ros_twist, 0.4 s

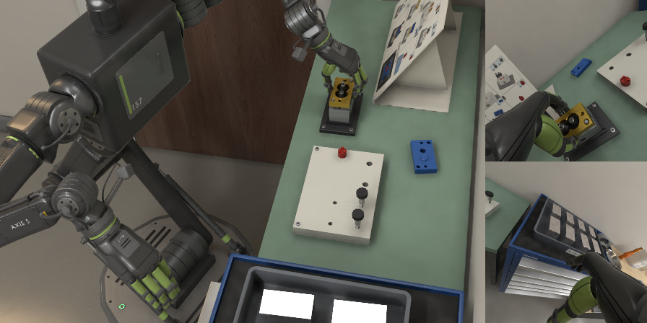R 401 -374 204, 0 0 -100, 100 0 0, 96, tips 15 -12 123, 21 106 124, 4 106 125, -13 107 122, -28 104 102. L 399 353 85, 0 -2 -100, -95 -31 1, 44, tips 15 -17 124, 23 -76 126, 6 -76 125, -10 -42 56, -22 -42 51. Base. Camera 1031 -796 1302, -44 51 -74, 82 57 -10

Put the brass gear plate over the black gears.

right_twist: {linear: {x: 0.000, y: 0.000, z: 0.000}, angular: {x: 0.00, y: 0.00, z: 0.00}}
right_gripper: {position: 0.096}
right_thumb: {thumb_x: 0.000, thumb_y: 0.000, thumb_z: 0.000}
right_index: {index_x: 0.000, index_y: 0.000, index_z: 0.000}
right_middle: {middle_x: 0.000, middle_y: 0.000, middle_z: 0.000}
right_ring: {ring_x: 0.000, ring_y: 0.000, ring_z: 0.000}
right_little: {little_x: 0.000, little_y: 0.000, little_z: 0.000}
left_twist: {linear: {x: 0.000, y: 0.000, z: -0.023}, angular: {x: 0.00, y: 0.00, z: 0.00}}
left_gripper: {position: 0.029}
left_thumb: {thumb_x: -0.003, thumb_y: 0.001, thumb_z: 0.000}
left_index: {index_x: 0.000, index_y: 0.000, index_z: 0.000}
left_middle: {middle_x: 0.000, middle_y: 0.000, middle_z: 0.000}
left_ring: {ring_x: -0.001, ring_y: -0.003, ring_z: -0.001}
left_little: {little_x: 0.000, little_y: 0.000, little_z: 0.000}
cmd_vel: {linear: {x: 0.000, y: 0.000}, angular: {z: 0.000}}
